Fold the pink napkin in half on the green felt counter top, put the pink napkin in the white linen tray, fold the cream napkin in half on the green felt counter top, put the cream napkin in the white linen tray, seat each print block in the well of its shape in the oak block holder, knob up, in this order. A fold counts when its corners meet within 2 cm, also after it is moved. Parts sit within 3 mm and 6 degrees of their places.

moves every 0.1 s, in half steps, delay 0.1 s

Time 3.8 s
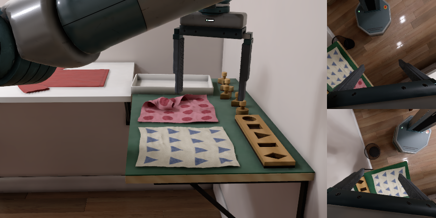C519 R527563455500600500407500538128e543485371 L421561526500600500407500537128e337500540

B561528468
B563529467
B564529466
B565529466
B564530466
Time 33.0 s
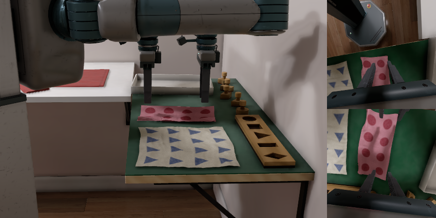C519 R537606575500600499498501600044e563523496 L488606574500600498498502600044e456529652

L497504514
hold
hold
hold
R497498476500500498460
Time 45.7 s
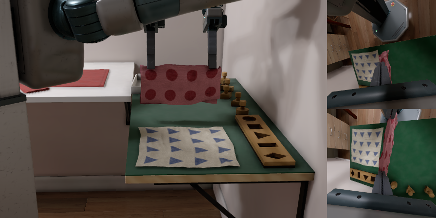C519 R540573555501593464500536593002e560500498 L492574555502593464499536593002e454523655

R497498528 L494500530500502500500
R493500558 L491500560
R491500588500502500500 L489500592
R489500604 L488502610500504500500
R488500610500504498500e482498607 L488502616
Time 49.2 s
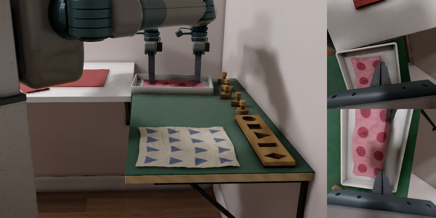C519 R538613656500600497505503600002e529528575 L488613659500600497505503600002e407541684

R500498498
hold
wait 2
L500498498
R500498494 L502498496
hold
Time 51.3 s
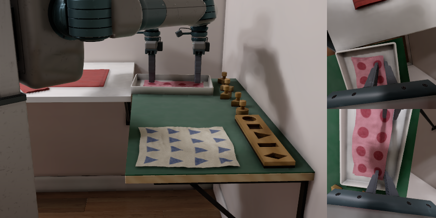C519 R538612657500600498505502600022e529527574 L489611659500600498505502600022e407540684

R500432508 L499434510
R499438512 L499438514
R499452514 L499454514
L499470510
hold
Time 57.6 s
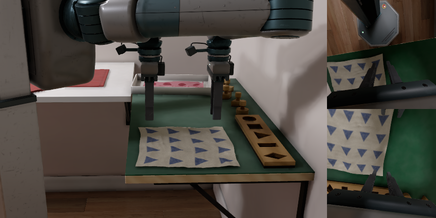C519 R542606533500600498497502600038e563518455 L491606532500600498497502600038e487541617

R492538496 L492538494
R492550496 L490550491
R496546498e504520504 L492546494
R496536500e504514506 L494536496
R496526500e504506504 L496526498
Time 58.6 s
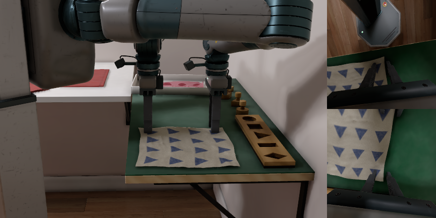C519 R541616532500600498497502600038e564523456 L490616531500600498497502600038e486547616

R498502500
R498504500
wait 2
R498504496500500500495 L498504498500500498495
R498504492 L498504494
R499504490500500500495 L498504492500500500495
R499504486 L499504490
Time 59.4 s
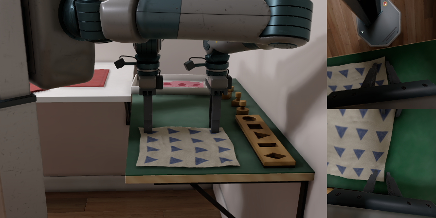C519 R541616531500600497497503600028e564523456 L490616530500600497497503600028e486547616

R499504486500500500495 L499504488500500500495
R499504484 L499504486
R499504486500500500495 L499504486500500500495
R497504486498500500500 L499504488
R497504486498500500495 L499504488498500500495
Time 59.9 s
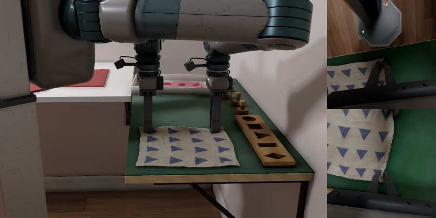C519 R541616530500600498497502600017e562523453 L490616528500600498497502600017e487547614

R497504486 L499504488
R499504490498500500497 L499504490498500498497
hold
R498504496500500500497 L496504496500500500497
hold
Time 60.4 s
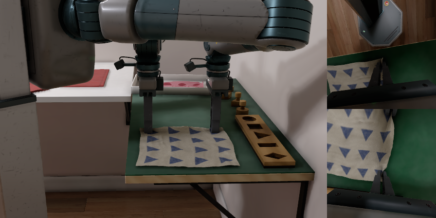C519 R541616528500600497497503600002e562524452 L490615526500600497497503600002e487548613

R498504498500500500497
hold
L496504498500500500497
R497496514498500500505e509492519 L497494514
R498480538e518484547 L498480538
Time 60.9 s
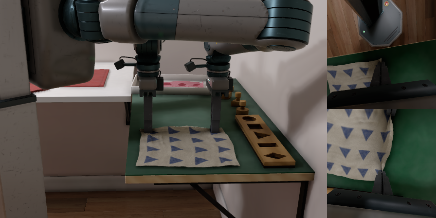C519 R541616528500600497497503600002e562524451 L490615526500600497497503600002e487548612

R498462568e526470573 L499462566498500500505
R499444590e527462592 L499446588
R497438600e525460599 L497438600
R497436604502498500500e521460597 L499436602502498500500
R497434604e515460599 L499436602502498500500
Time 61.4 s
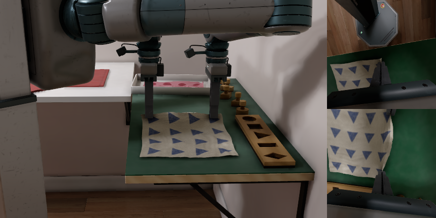C519 R541608543500600496497504600002e566518466 L491607541500600496497504600002e483543626

R499434604502498500500 L499436600
R499432602 L499434600
R497428600 L499428598
R497420594 L499420592502498500500
R497414586500498498500 L498414584
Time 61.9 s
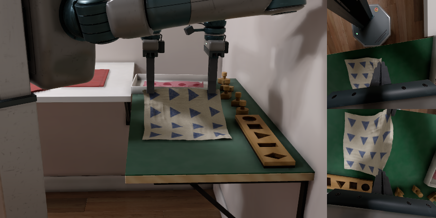C519 R542594564500600497496503600002e568509486 L491593562500600496497504600002e474533645

R496406576e488446567 L498406576
R496398568e485442559 L497400566
R495392558e481440549 L497394556
R495388548e480442539 L496390546500498500500
R496384538e478444531 L496386538e469422522
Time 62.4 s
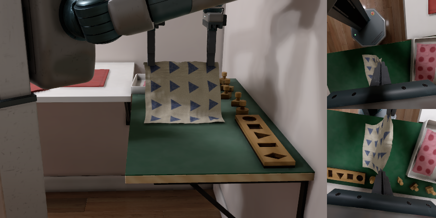C519 R542574579500600497495503600002e566498500 L491573577500600497496503600002e464520657

R496382530e479444525 L496382530e461396516
R497390522e479450521 L497390524e463398510
R495406518e481458517 L497406516e472418505
R496448502e492478504 L496448500
R499500482e503502484 L499500480
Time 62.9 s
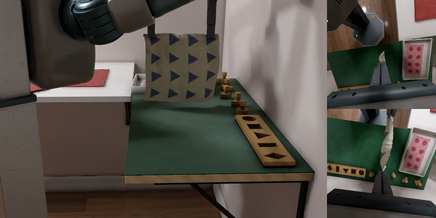C519 R541551585500600497495503600002e562486505 L491551582500600497495503600002e457500660

R502544460 L500544460
R503568444 L503568446
R503574438 L501576438
R501576434 L501576434
R500574432 L500574432
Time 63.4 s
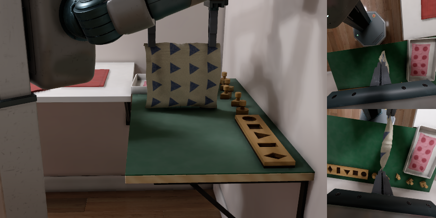C519 R542561576500600497495503600002e564490498 L491561573500600497495503600002e463503655

R500572432 L500572432
R500570430e509542438 L500572430
R502570430e507542436 L500570428
R502570428e503540436 L502570428
R502570428 L502568428
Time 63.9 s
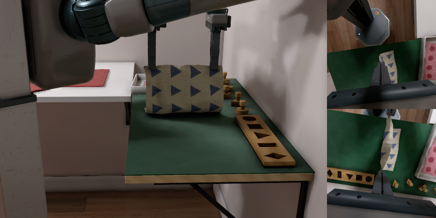C519 R543577562500600497495503600002e566499484 L492576559500600497495503600002e473512644

R502564432 L502566432
R501558438 L499560438
R498542456 L498544454
R497524474
hold
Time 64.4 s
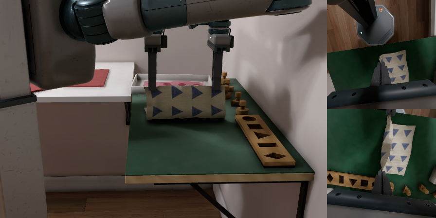C519 R544589549500600497495503600002e566508471 L493589546500600497495503600002e481520632

L498500500
hold
hold
hold
hold
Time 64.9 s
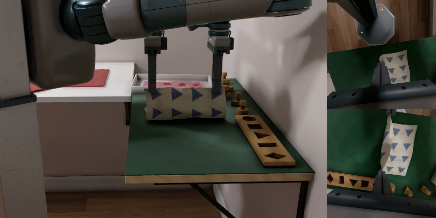C519 R544590548500600497495503600002e566509470 L493589546500600497495503600002e482521631

R499508524500498500500 L499508522
R502520546 L502520546
R501534566 L501536566
R500544574 L500546572
R498552572e512522579 L496554570
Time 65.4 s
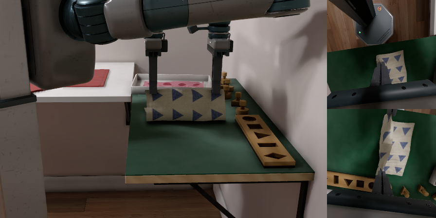C519 R544594555500600496494504600002e567510477 L493593553500600497495503600002e479523637

R494556568e510526577 L495556566
R495558566e506526578 L495560564
R493558566 L495558564
R495550560 L493552560
R495540552 L493538554
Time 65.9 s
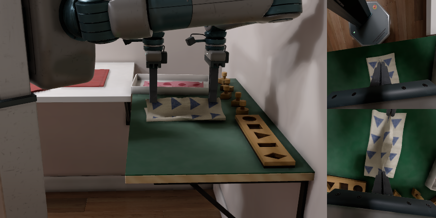C519 R544606569500600496494504600002e569514494 L493605566500600497495503600002e471531649

R494528544 L494528544
R494520538 L496520538
R497510526 L497512526
hold
R498500506
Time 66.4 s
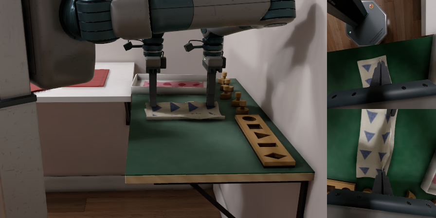C519 R543611578500600497494503600002e569519503 L492611575500600497495503600002e465535656

hold
hold
hold
R498498500500500500540 L498498500500500500540
R498498500500500500540 L498498500500500500540
R498498500500500500533 L498498500500500500540
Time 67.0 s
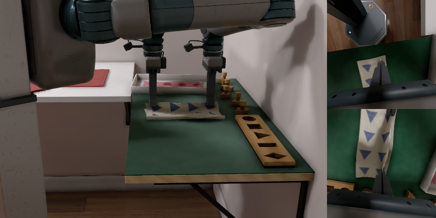C519 R543612578500600497494503600011e569519504 L492611575500600497495503600002e465535657

L498498500500500500511
hold
hold
hold
hold
R496482498 L496484498e502484498
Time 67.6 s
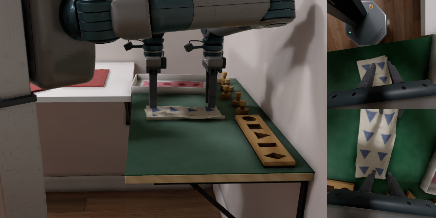C519 R543612578500600497494503600044e569519504 L492611575500600497495503600043e465535657

R496454494 L498458494
R497442476 L499448474
R499456444502500500500 L503460442502500500500
R501480414504500500500 L505482414504500500500
R502502394506500500500e500508380 L509502396508500500500
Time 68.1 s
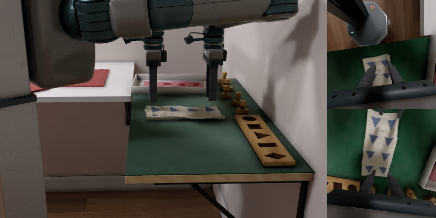C519 R543604573500600498494503600044e569515499 L493604570500600497495503600043e468530654

R501510396508500500500e494510382 L507510398
R499512408 L507512410506498500500
R497508434504500500500 L503508436
R496504464 L500504464502500498500
hold
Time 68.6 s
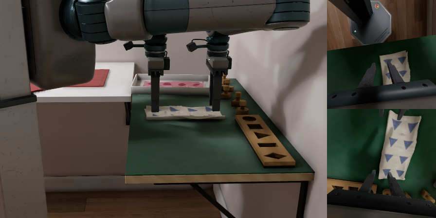C519 R544606554500600502494498600044e568517476 L495606551499600502494498600043e481530634

hold
hold
hold
R504516502500500500483 L502518504500500500483
R510534507 L506536508
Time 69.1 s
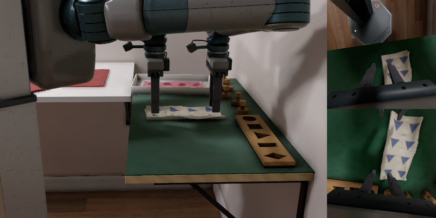C519 R544606553500600502494498600044e568517474 L495606550500600502494498600043e482530632

R510544509 L505548510
R508542506 L504544508
R504532504 L500534504
R500524500 L498524502
R498514500 L498514500
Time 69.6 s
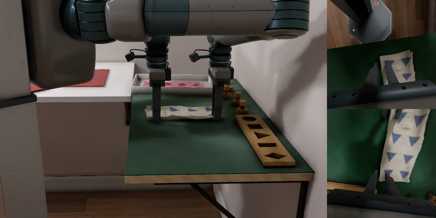C519 R546615554500600502494498600027e568521476 L496615552500600502494498600026e481536633

hold
hold
hold
R498502504500500500495 L498506504498502500495
R498502506 L498506508
R497502510498500500495 L497506510
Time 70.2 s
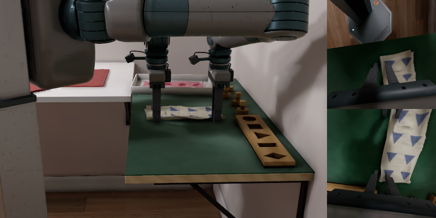C519 R546616554500600502494498600024e569523476 L496616552500600502495498600026e481536633

R497502510498500500495 L497506510500500500495
R497502510498500500495 L497506512
R497504510500500500495 L497506512500500500495
R497504510500500500496 L497506514
R495504510500500500497 L497506512500500500497
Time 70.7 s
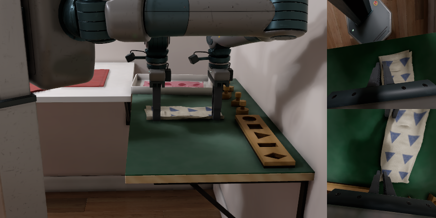C519 R546616556500600502494498600012e569522478 L496615553500600502495498600011e480536634

R496504508500500500497 L497506512
R498504506500500500497 L497506510500498500497
R498504504
R498504504500500502497 L498506506502500500497
hold
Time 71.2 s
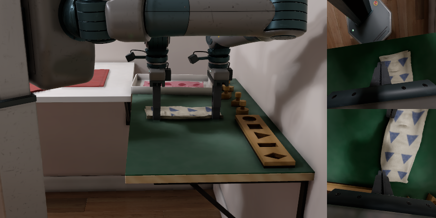C519 R545616557500600501494499600003e569523480 L496615554500600501495499600002e479536636

hold
R498504502502500500505 L498506504500500500505
hold
hold
R498504502500500500500
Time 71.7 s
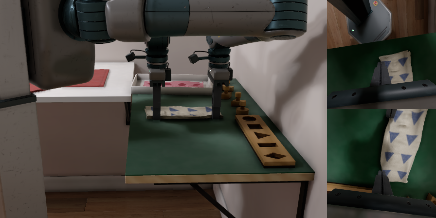C519 R545616557500600502495498600002e569523479 L496615555500600501495499600002e479536636

R498492508 L497494510
R497470520e501480518 L497474522
R496444532504500500500e499466520 L494446534504500500500
R494418542508500500500 L494420542510500501500
R492406546516500501500 L494406546518500501500
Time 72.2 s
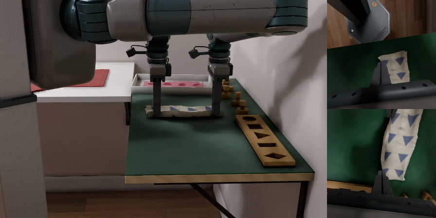C519 R546611561500600503495497600002e569520481 L496611558500600502495498600002e478534638

R493400548522500501500 L496400546524500501500
R494400546526500501500 L495400548528500501500
R495400548528500501500 L495400548528500501500
R493400548530500502500e491470472 L493400548528500501500
R493400548530500502500 L493400548528500501500e493400480
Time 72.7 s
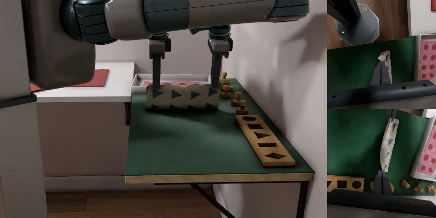C519 R545591571499598519495481598002e568513478 L495590568499598519495481598002e478515637

R494408544526500501500 L494408542528500501500e489386471
R496422536522500501500 L496422536524500501500e485392471
R497444526516500501500 L497444526518500501500
R497468514 L497468516
hold
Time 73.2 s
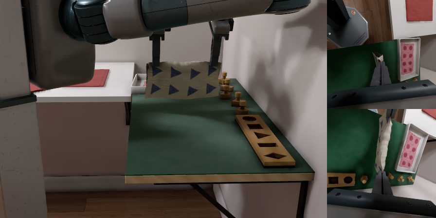C519 R544574578498594535495465594002e567507474 L495574576498594535495465593002e476494633

R498494504502500500500
hold
hold
R496498500
hold
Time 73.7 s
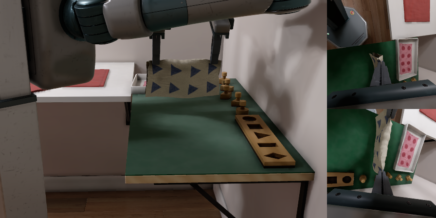C519 R544573579498593536495464593002e566507473 L495573576498593536495464593002e476492632

hold
hold
R495500528 L496500530
R493500558 L495500560
R491500590500502500500 L491500594500502500500
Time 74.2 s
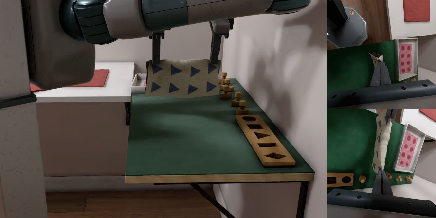C519 R544574580498593536495464593002e567507474 L495573578498593536496464593002e475493633

R490500608 L490500612
R490500614 L490500618
R492500612502504498500e498492612 L492500616502502500500
R492498612e492490614 L492500616502504500500
R492498612 L492500618
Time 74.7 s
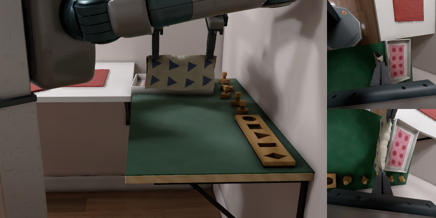C519 R543574603498594535497465593002e568506496 L494574601498593536497464593002e463494651

R490498614502504500500 L490500620e416508582
R490500614 L490500620500502500500
R490500614 L490500618
R490500612502502498500 L492500618502504500500
R490498614502504498500 L492500618
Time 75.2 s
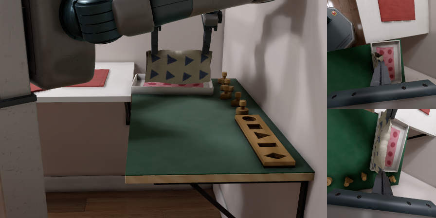C519 R542574626499593536499464593002e565505518 L492574626499594535499465594002e446496668

R490500612 L492498618502504498500
R490500612 L492500618
R490500612 L492500616e420516544
R492498612502504498500 L492500616502502500500e426512536
R492498612 L492498616502504500500e428514532
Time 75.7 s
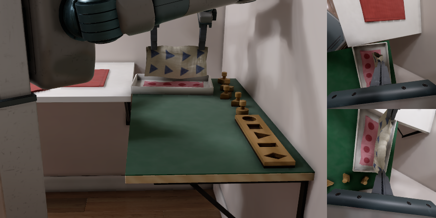C519 R540575650499593536500464593002e557507540 L491575651500593536501464593002e428500680

R492500612502504498500 L492498616e428516530
R492500610 L494500616e439520525
R493506602502504500500 L494508606502502500500e449516519
R493516586 L495518590e461522516
R497536554 L495536558e475528513
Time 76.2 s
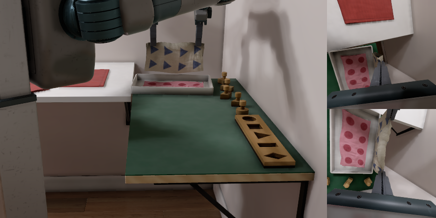C519 R539576673500594535503465594002e543510562 L490575675500593536503464593002e414503685

R499550522 L497550524e491534510
R501558486 L499556488e510536505
R500554460 L500552460e520530501
R499540440 L497540440500502500500e528520495
R498528428 L496528428
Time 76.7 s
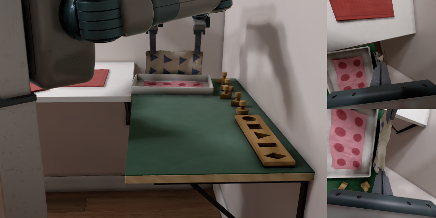C519 R539586675501593536503464593002e540517566 L489586677501593536503464593002e412509687

R496522424 L496524424
R496522424 L496524424
R496530426e539502448 L498530428
R498538430 L498536430
R497542434 L497542434
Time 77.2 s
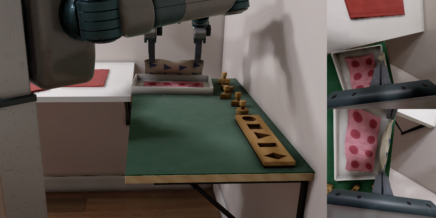C519 R538592660501593536503464593002e551517554 L489592662501593536503464593002e419511685

R497548436 L497546436
R497548438 L497548438
R497550438 L497550438
R497548438 L497548438
R497546438 L495548438
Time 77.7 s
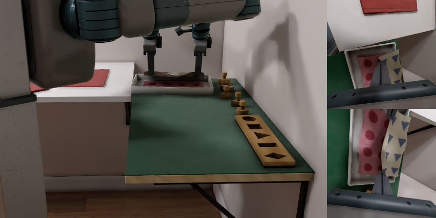C519 R538603647501593536503464593002e557520544 L488602649501593536504464593002e428517683

R497540438 L495540438
R497532442 L497532442
R498518458 L498520458
hold
L498502492
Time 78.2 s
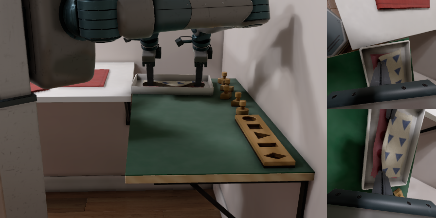C519 R537610636501593536503464593002e562523535 L488610638501593536504464593002e438523678

R498500498
hold
hold
hold
R498498498500500500520 L498498498500500500520
hold
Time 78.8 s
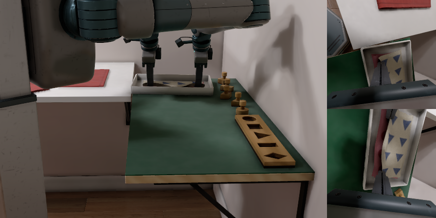C519 R537610636501593536503464593002e562523534 L488610638501593536504464593002e438524678

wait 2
L500498500
hold
R498494498 L500494498
R499478490 L499478490
R499460480 L497460480
R498448466 L498448466
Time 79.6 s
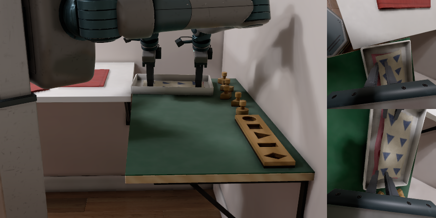C519 R537609635501593536503464593022e562523534 L488609637501593536504464593022e438523678

R496448456 L496448456
R497454452 L497454450
R498460454 L498460454
R498474468e505478476 L498472468
Re503488488
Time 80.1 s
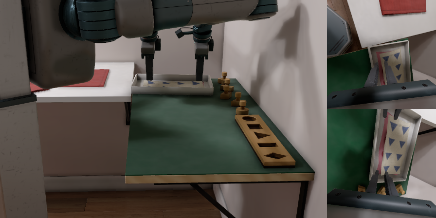C519 R537600627501593536503464593022e564517526 L488599629501593536504464593022e443517675

R496494494
hold
hold
hold
R513498519494496496526 L494490500492500500526
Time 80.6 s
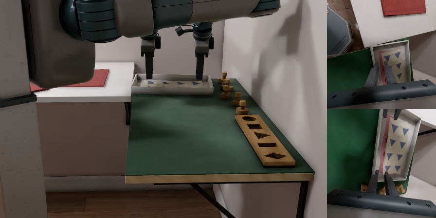C519 R537598625501593536503464593022e565515524 L488598627501593536504464593022e445516674

R530500542489492489500 L488480501484500499500
R548500571483486483500 L484470503476500499500
R561500587479482481500 L482468505474500501500
R569498598477480479500 L480466505472500501500
R573498600477480477500 L480466503472500501500
